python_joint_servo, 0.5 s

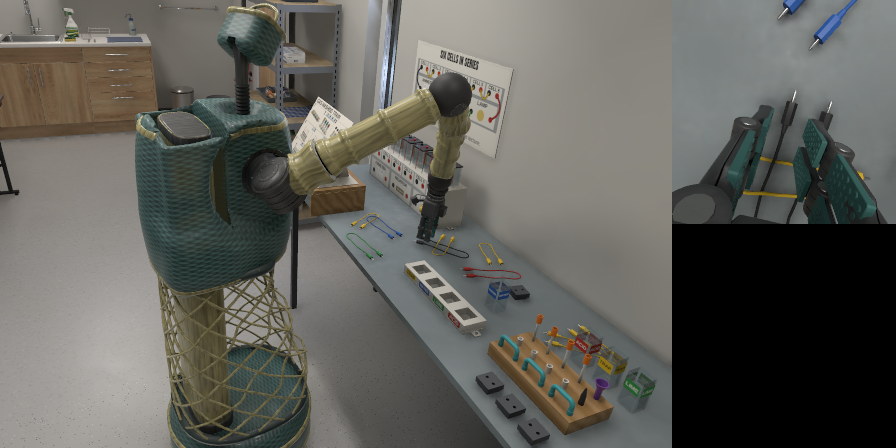R joints 128 24 24 110 -52 -37 -73, 689 -177 54, -4 8 -100, 89 46 0, 32. Torso joints 628. Base. Camera -489 -1434 957, 47 75 -46, 86 -50 5
arm.servo_j([2.234, 0.414, 0.414, 1.918, -0.907, -0.648, -1.278])
arm.gripper.move(0.032)
torso.move(0.628)
base.move(0.000, 0.000, 0.000)

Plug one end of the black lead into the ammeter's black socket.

arm.servo_j([2.178, 0.403, 0.393, 1.891, -0.927, -0.602, -1.282])
